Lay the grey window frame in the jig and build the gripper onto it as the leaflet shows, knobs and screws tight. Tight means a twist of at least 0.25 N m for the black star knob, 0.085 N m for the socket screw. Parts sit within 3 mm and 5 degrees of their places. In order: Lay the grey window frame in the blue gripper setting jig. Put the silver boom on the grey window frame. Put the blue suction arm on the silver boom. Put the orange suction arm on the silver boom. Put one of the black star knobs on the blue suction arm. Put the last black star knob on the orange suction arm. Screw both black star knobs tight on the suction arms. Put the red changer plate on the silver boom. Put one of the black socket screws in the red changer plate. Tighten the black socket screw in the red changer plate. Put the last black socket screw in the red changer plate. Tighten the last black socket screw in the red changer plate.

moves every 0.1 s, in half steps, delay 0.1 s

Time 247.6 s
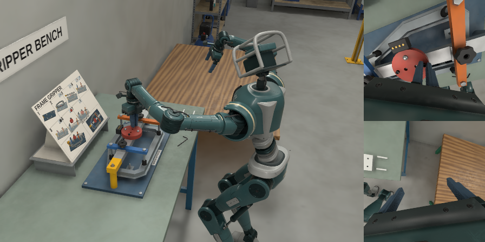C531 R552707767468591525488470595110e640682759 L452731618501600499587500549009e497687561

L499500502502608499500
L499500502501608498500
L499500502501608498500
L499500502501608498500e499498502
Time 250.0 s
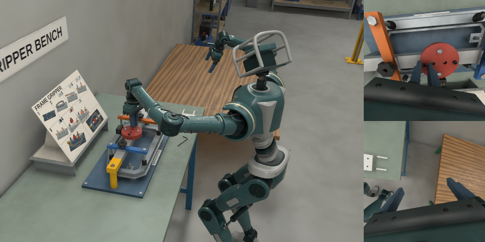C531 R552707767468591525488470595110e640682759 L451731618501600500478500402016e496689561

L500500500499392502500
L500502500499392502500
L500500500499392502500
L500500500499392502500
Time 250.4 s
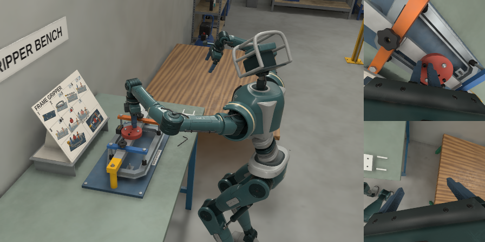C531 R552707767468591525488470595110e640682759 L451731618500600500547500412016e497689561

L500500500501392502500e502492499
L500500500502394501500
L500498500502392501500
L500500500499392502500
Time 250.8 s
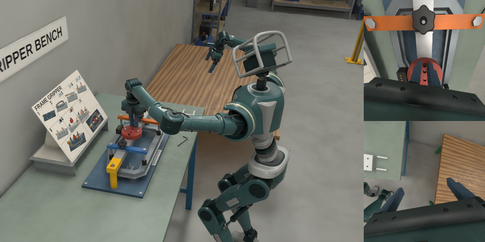C531 R552707767468591525488470595110e640682759 L451731618501600500599499485016e497688561

L500500500499392502500
L500500500499392502500e502492499
L500500500500392500500
L500500500500394500500
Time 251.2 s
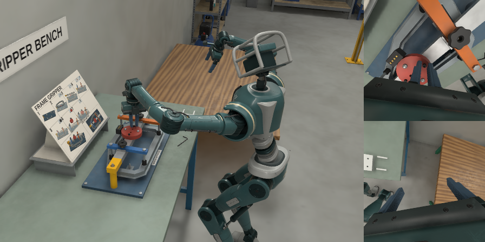C531 R552707767468591525488470595110e640682759 L451731618501600500578500562016e497687561

L500500500499392502500
L500500500499392502500
L500500500501392502500e502490499
L500500500499392502500
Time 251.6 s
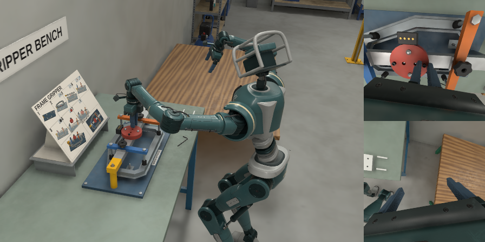C531 R552707767468591525488470595110e640682759 L451731618501600500518500598016e497686561

L500500500499392502500
L500500500500394500500
L500500500502392501500
L500500500499392502500e502492501
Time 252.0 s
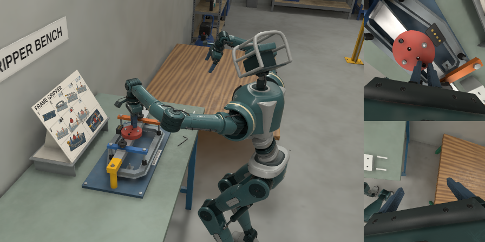C531 R552707767468591525488470595110e640682759 L451731618501600500440500580016e497685561

L500500500499392502500
L500500500499392502500
L501500498500392500500
L500500500500392500500e504488501
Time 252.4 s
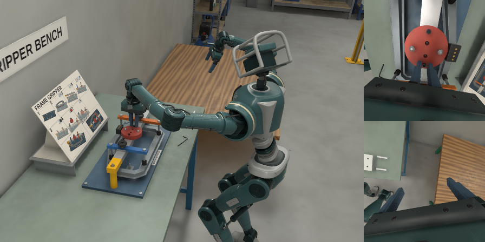C531 R552707767468591525488470595110e640682759 L451731618500600500401500511016e498684561

L500500500499418502500
L500498500499460502500
hold
hold
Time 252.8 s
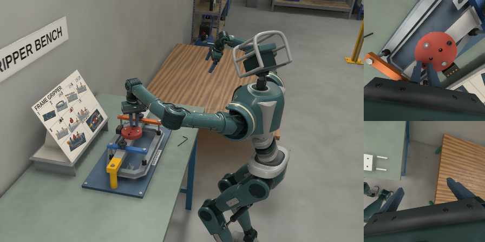C531 R552707767468591525488470595110e640682759 L452731618500600500407500463016e498683561

L500500500500502500484
hold
hold
hold
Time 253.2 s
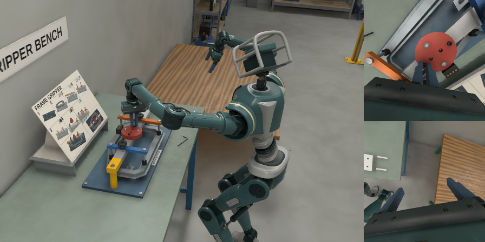C531 R552707767468591525488470595110e640682759 L452731618500600500407500464008e498683561

hold
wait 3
L500502500501544498500
L500502500501590498500
L500502500501606498500
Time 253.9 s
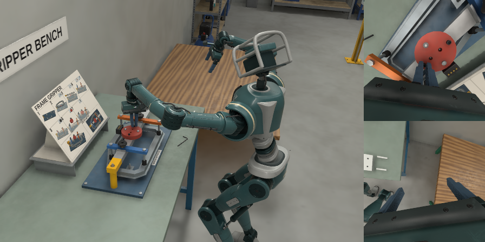C531 R552707767468591525488470595110e640682759 L452731618501600500401501486008e498683561

L500502500501608498500
L500502500501608498500
L500502500501608498500
L500502500500608500500e501500498
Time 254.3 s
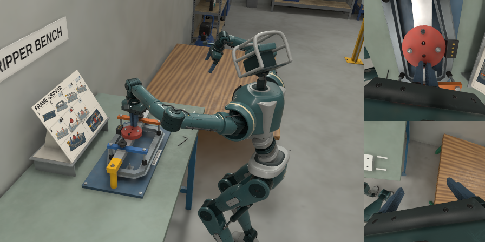C531 R552707767468591525488470595110e640682759 L452731618501600500422500563008e497685561

L500502500500608500500
L500502500501608498500
L500502500499608498500
L499502502499608498500
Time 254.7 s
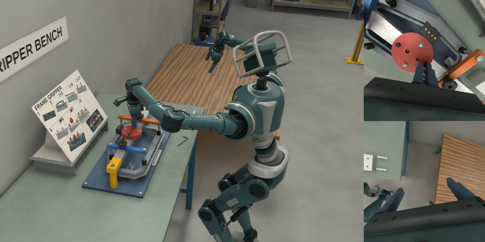C531 R552707767468591525488470595110e640682759 L452731618500600500503500600008e497686560

L499502502501608498500
L499502502501608498500e500500500
L499502502501608498500
L499502502501608498500
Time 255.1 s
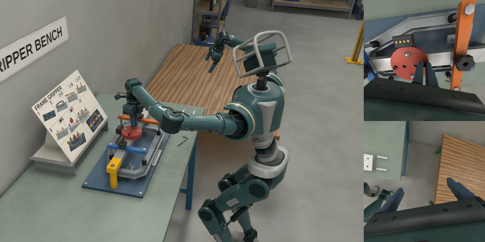C531 R552707767468591525488470595110e640682759 L452731618501600500569500573008e497687561

L499502502501608498500
L499502502501608498500
L499502502501610498500e500502500
L499502502501608498500
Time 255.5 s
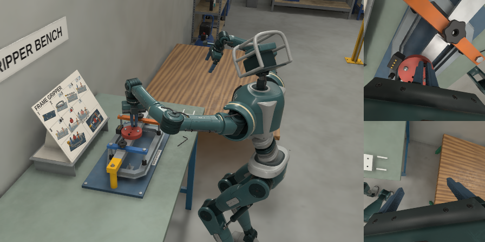C531 R552707767468591525488470595110e640682759 L452731618500600500599499489008e497688561

L499502502501608498500
L499502502501608498500
L499502502501608498500e500500500
L499502502501608498500
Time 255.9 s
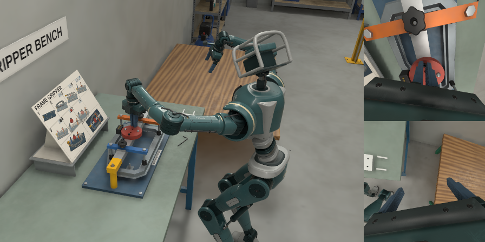C531 R552707767468591525488470595110e640682759 L452731618500600500567500426008e497689561

L499502502501608498500
L499502502501608498500
L499502502501608498500
L499502502501608498500e500500500
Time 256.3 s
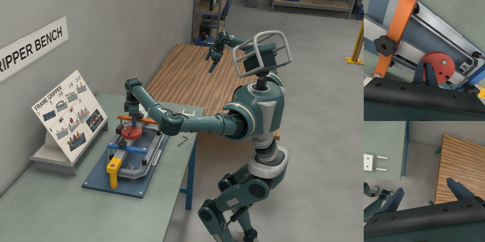C531 R552707767468591525488470595110e640682759 L452731618500600500481500402008e496690561

L499502502501600498500
L499502502500562500500
L499502502500522500500
hold
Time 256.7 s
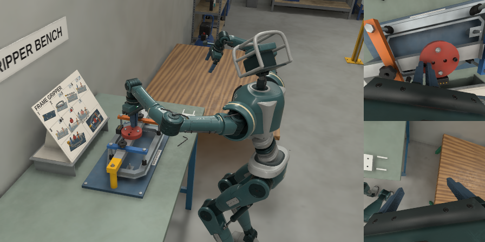C531 R552707767468591525488470595110e640682759 L452731618500600500437500422008e496690561

hold
L499502502500498500515
L499502502500498500508
hold
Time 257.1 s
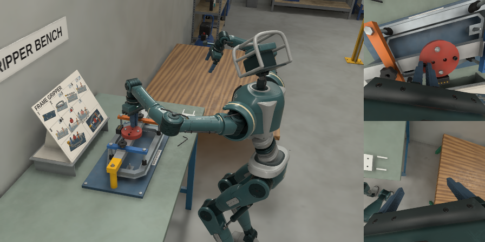C531 R552707767468591525488470595110e640682759 L451731618500600500438500422016e496690561

hold
L501500498500492500500
L500500500500454500500
L500500500499414502500
